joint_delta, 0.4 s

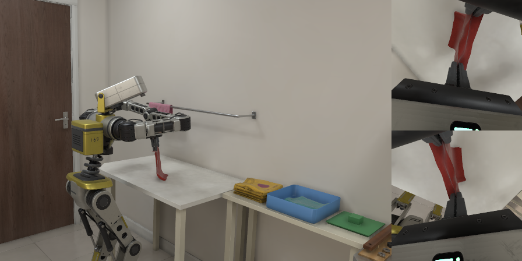R joints 97 21 -87 118 91 -99 48, 345 -47 194, 13 -11 -98, 73 -66 17, 2. L joints 109 25 -103 106 100 -73 -53, 419 32 197, 12 -12 -99, -73 66 -17, 4. Torso joints 399. Base. Camera -897 -1727 649, 68 72 -16, 73 -68 4

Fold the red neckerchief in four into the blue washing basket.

R582517498467531503326501 L558498517500510477640499 T501 B500500500
